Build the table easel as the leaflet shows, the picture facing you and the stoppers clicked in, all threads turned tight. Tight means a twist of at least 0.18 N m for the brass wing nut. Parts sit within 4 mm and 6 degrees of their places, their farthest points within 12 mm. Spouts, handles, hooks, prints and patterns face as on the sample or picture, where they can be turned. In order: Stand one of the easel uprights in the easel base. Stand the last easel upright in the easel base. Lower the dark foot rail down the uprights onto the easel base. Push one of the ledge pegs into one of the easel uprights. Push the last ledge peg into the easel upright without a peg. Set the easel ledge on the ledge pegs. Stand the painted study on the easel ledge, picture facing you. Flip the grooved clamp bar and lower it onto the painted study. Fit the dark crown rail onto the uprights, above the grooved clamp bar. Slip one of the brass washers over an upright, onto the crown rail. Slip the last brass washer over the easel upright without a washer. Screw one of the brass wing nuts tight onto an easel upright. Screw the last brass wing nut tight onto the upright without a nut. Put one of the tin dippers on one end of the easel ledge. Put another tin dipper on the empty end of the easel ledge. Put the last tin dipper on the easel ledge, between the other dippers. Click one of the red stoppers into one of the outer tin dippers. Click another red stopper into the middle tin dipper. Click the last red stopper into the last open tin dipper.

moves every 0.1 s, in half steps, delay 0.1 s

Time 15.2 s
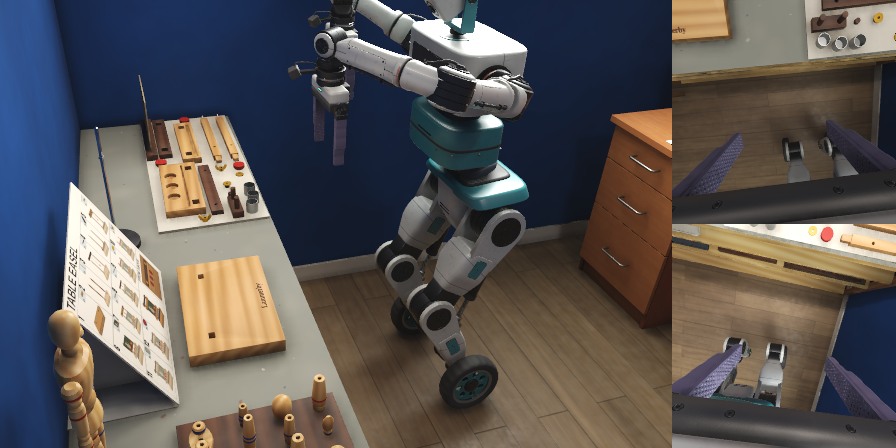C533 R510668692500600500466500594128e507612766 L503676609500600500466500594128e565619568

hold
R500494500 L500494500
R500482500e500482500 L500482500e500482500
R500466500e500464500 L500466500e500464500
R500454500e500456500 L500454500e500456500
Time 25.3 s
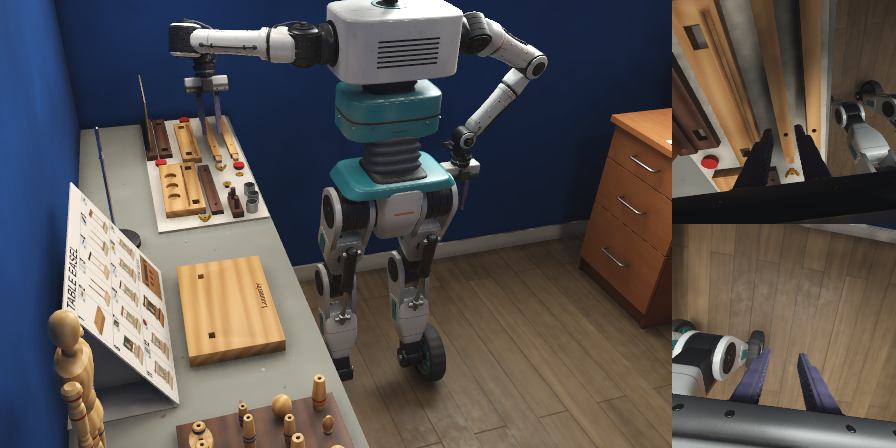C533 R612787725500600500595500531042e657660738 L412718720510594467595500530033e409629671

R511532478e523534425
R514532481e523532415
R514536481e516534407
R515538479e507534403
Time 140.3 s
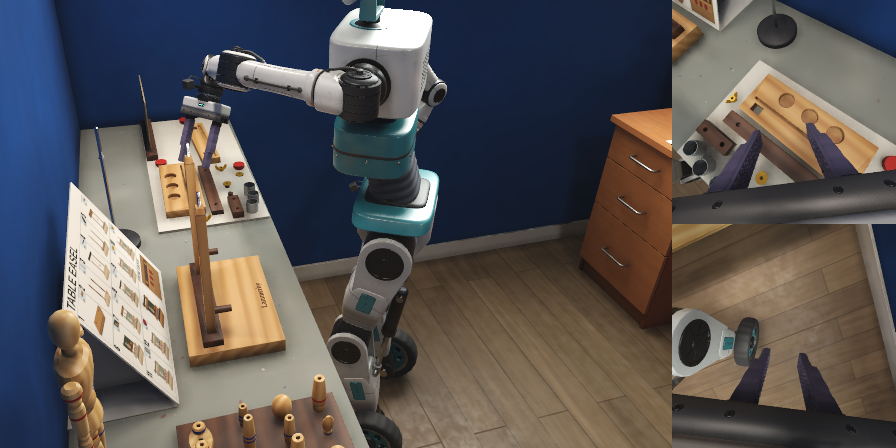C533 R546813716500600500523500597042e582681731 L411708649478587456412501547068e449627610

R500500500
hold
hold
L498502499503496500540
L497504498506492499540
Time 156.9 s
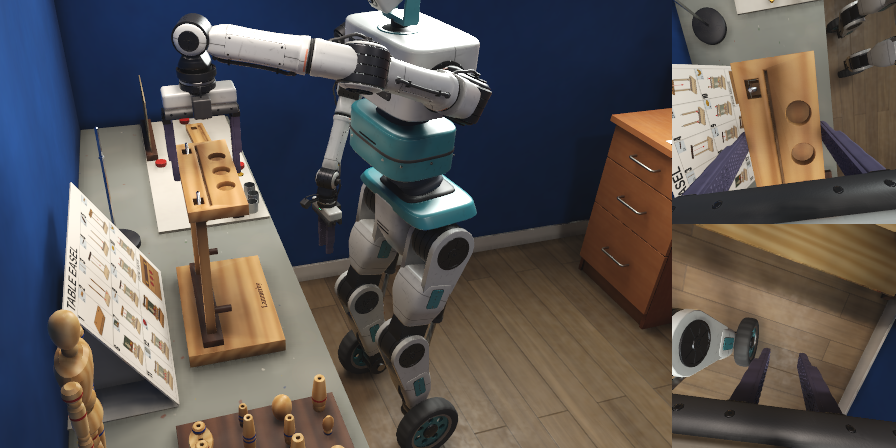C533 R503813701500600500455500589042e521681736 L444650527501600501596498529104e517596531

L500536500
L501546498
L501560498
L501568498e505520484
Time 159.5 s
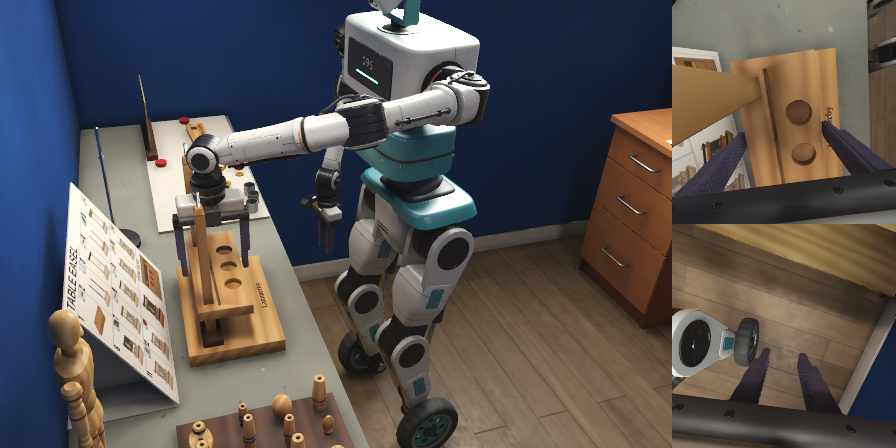C533 R503813701500600500455500589042e521681736 L444706527500600500596500528115e517619522

L502488501
L502476501
L506464502
L516460505
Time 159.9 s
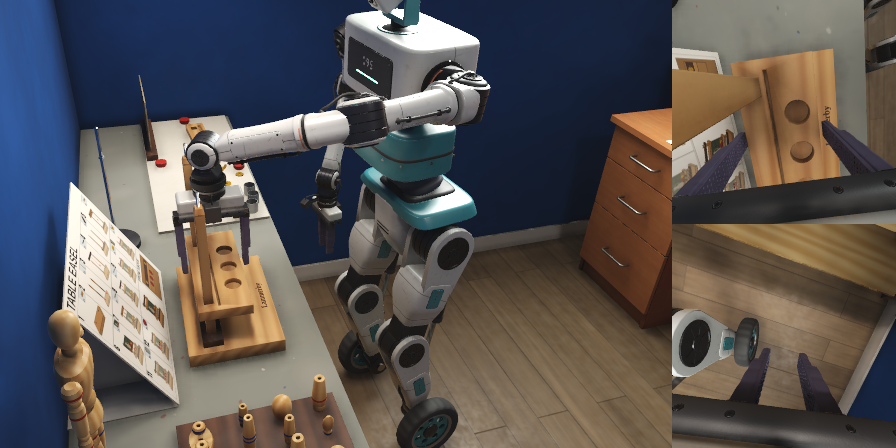C533 R503813701500600500455500589042e521681736 L444704527500600500596500528115e517617522

L531464508
L545474513
L558484516e544466470
L566492519
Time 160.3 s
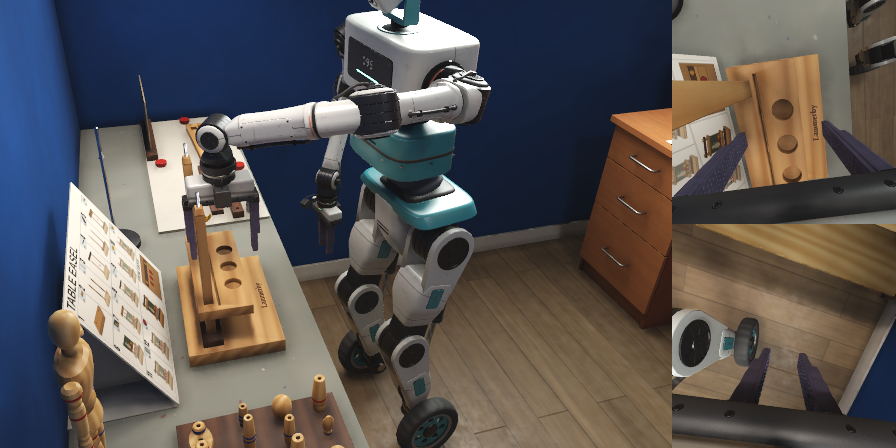C533 R504813701500600500455500589042e521681736 L451695529500600500596500528115e523611517

L567494520
L569496521
L568496525
L562496531501500498460
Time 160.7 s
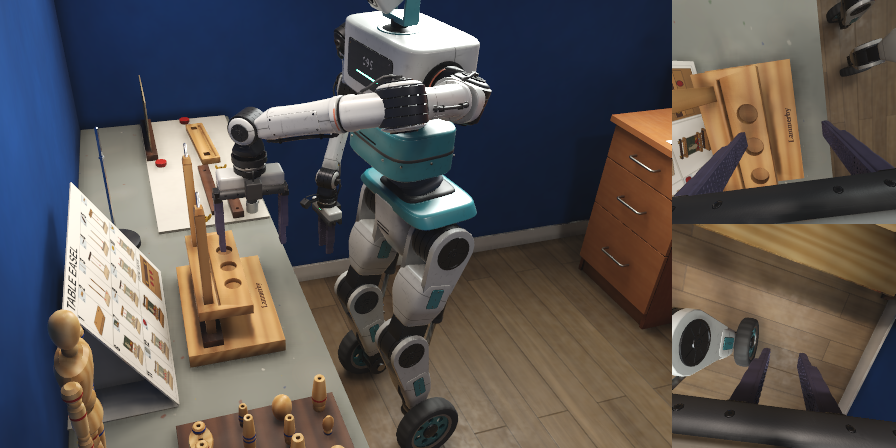C533 R503813701500600500455500589042e521681737 L466694533499600499596501528115e534605510

L555496536501500498460
L542498534500500497460
L528500526
L515502516501500498460
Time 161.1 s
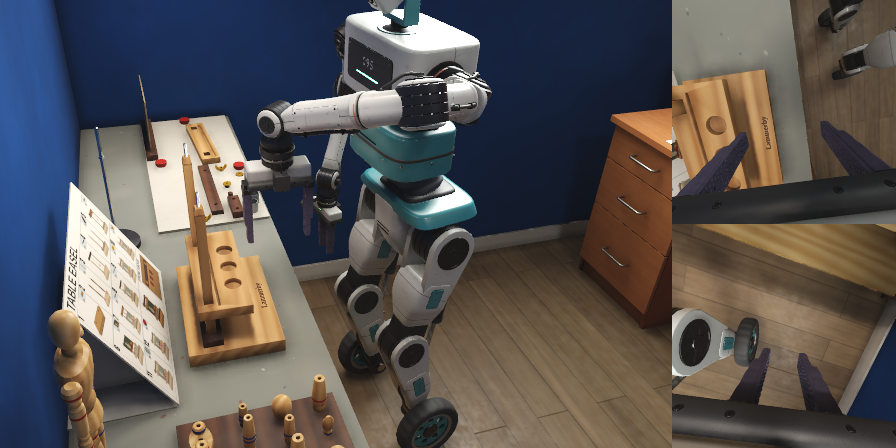C533 R504813701500600500455500589042e521681737 L477693541500600499596501528100e541603507

L505500506500500500460
L500500500500500500460
L500500500500500500460
L500500500500500500468
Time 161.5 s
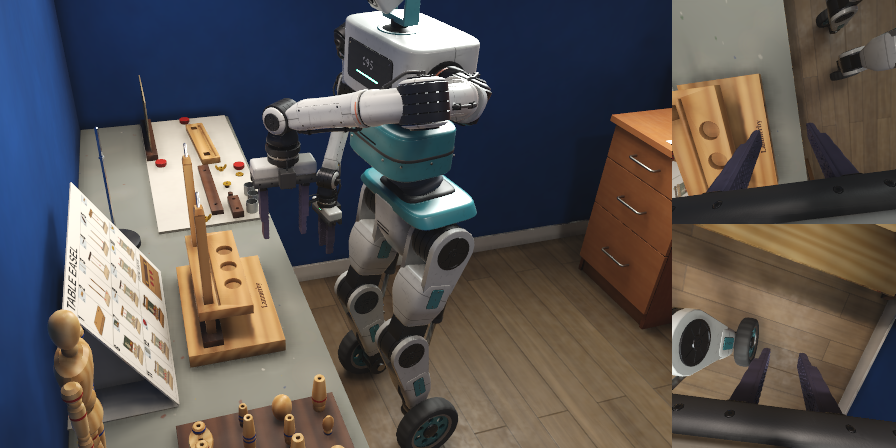C533 R503813701500600500455500589042e521681737 L479693543500600499596500528058e541602507

hold
hold
hold
hold
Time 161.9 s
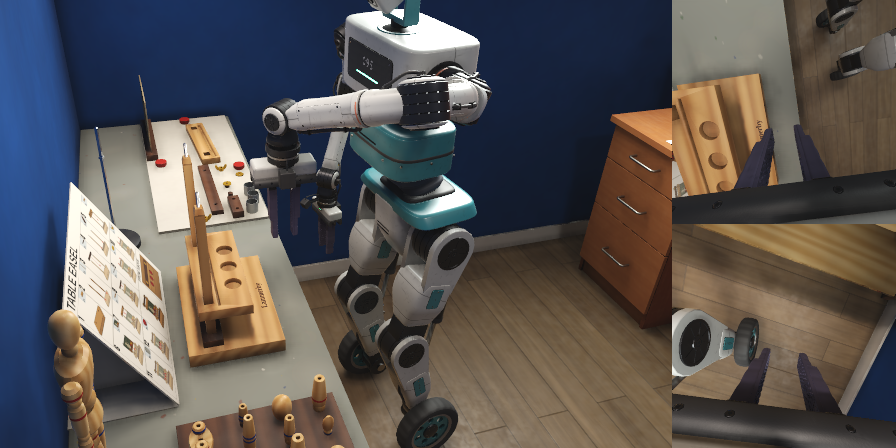C533 R503813701500600500455500589042e521681737 L479693543500600499596500528026e541602507

hold
B500500498
B500500491
B500500480
L499500502 B500500470
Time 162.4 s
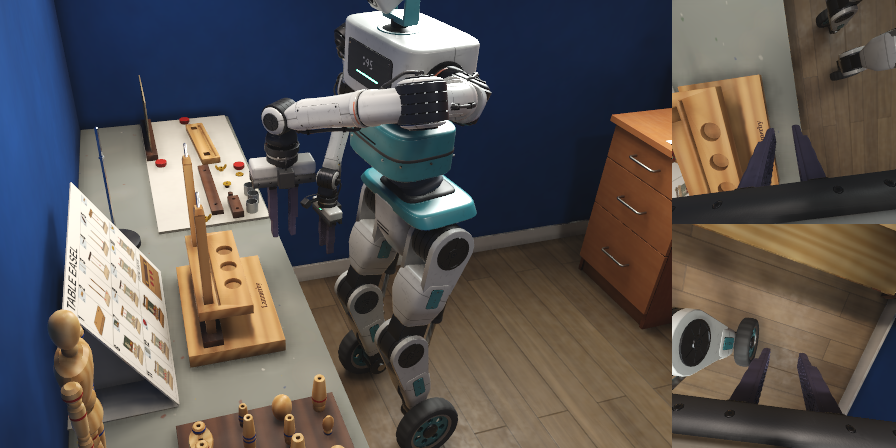C533 R504813702500600500456500590042e522681737 L478693543500600499596500527026e540602508

R502500501 B500500461
L499500502 B500500453
B500500445
B500500438
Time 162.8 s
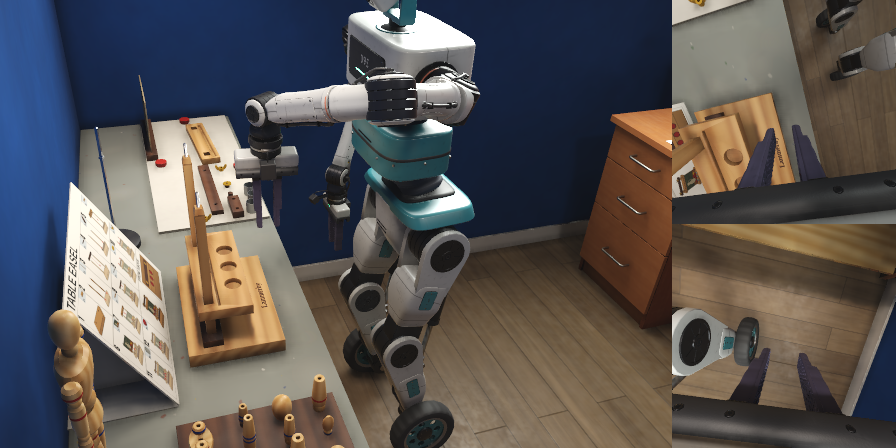C533 R511813706500600500465500594042e534681740 L470693552500600499598500518026e525602511

B500500432
B500500428
L499500502 B500500424
B500500422
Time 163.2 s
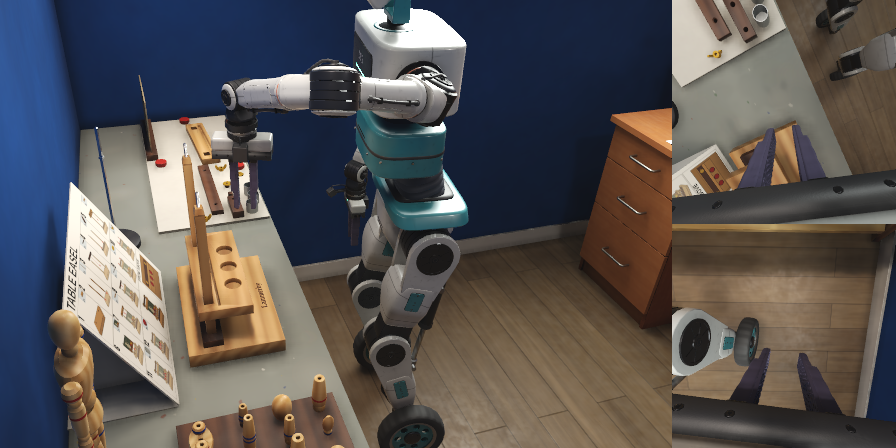C533 R529813715500600500487500599042e557681743 L454693574500600499600500495026e501602520

B500500422
B500500423
B500500425
B500500429
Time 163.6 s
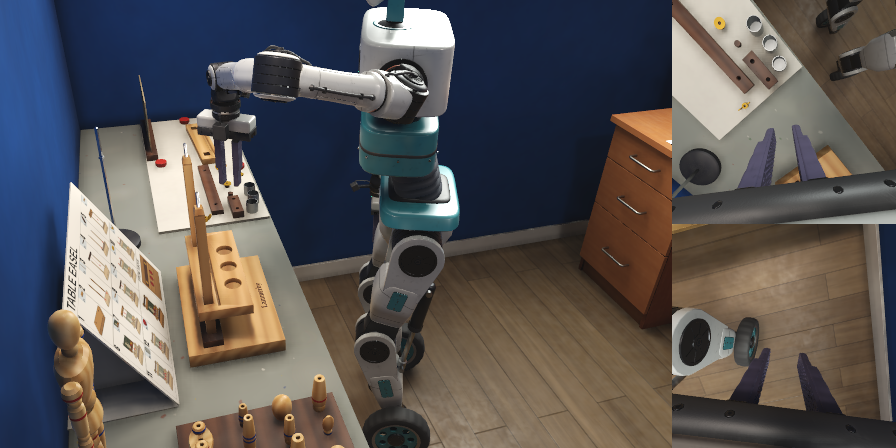C533 R549813720500600500511500599042e583681740 L442693601500600499596500471026e475603537

B500500434
B500500439
L501500498 B500500446
B500500454
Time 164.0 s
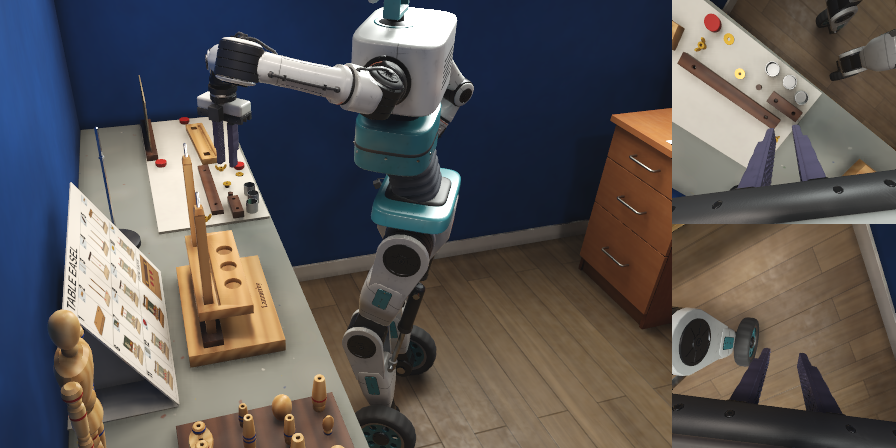C533 R568813719500600500531500595042e605681732 L438693625499600499588500452026e457602557

B500500463
L498500499 B500500472
B500500482
B500500492
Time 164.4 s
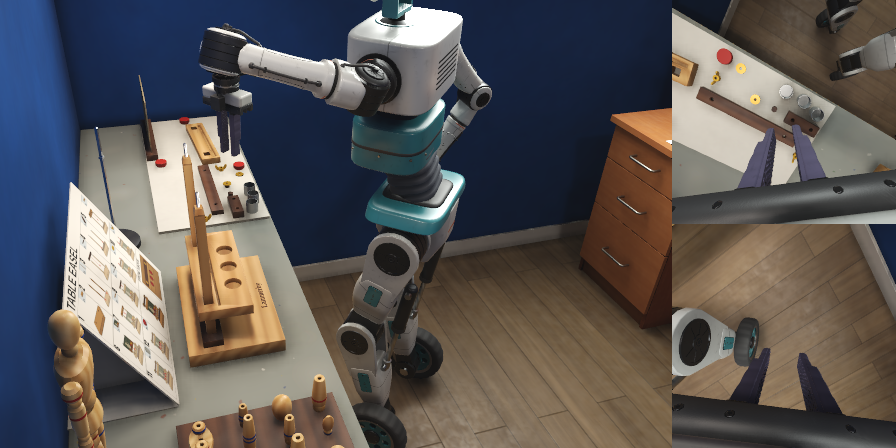C533 R578813718500600500543500590042e617681726 L438693639499600499581500442026e448602569

R499500502 L500500497 B502500494
B505500487
R500500500 B508500476
L500500503 B512500465
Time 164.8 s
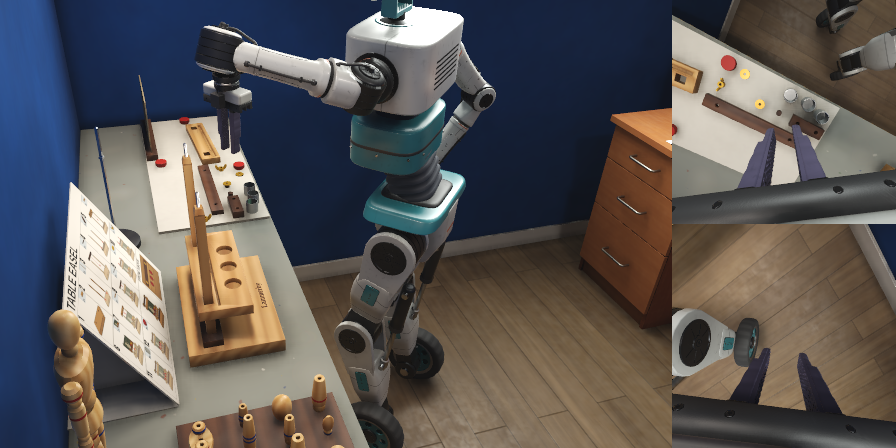C533 R579813717500600500546500589042e618681724 L437693643499600500579500439026e446603572

L500500503 B516499455
B519499446
B521499438
R503500500 L502500501 B523499432
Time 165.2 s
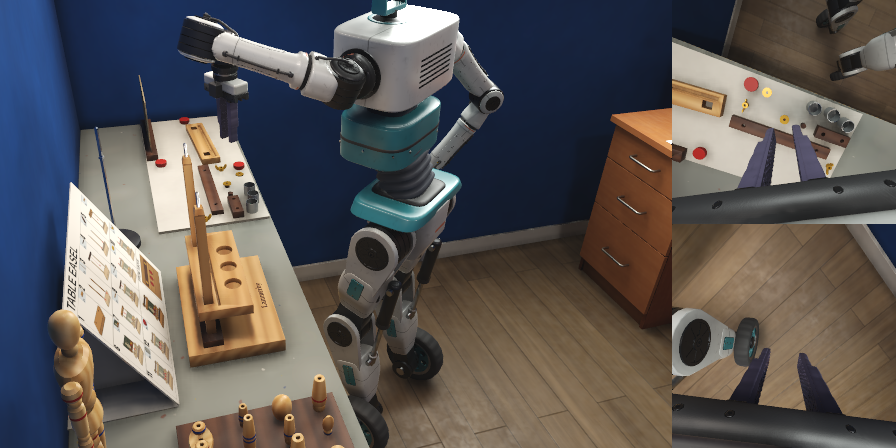C533 R585813717500600500557500582042e624681719 L434693663499600500571500429026e433603591

B524498428
B525498425
B526498423
B526498424
